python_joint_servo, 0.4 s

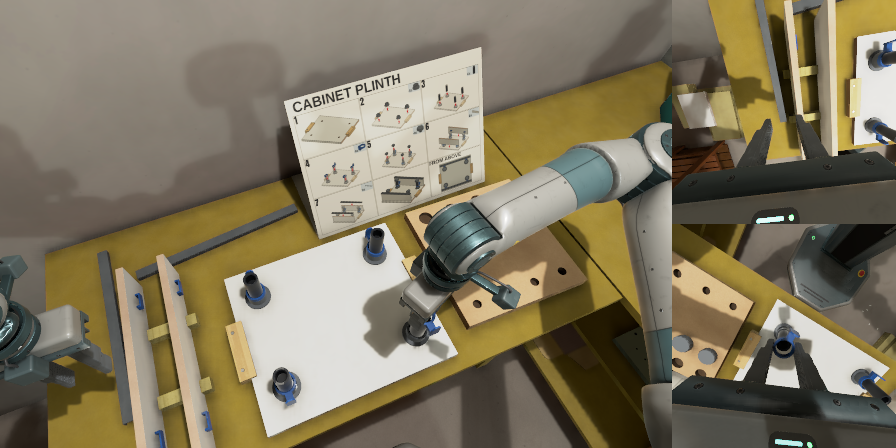R joints 98 35 -83 132 -78 94 76, 427 -119 126, 0 0 -100, -38 93 0, 37. L joints 131 63 -124 108 107 -88 39, 532 423 168, 0 0 -100, 0 -100 0, 44. Torso joints 605. Base. Camera 245 114 817, 50 -19 -84, -37 -93 -1
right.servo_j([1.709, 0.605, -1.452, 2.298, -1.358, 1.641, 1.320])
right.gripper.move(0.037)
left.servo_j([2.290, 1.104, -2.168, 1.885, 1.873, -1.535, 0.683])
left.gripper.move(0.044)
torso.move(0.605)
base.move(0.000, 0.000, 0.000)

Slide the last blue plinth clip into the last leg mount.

right.servo_j([1.696, 0.610, -1.459, 2.304, -1.375, 1.637, 1.319])
right.gripper.move(0.028)
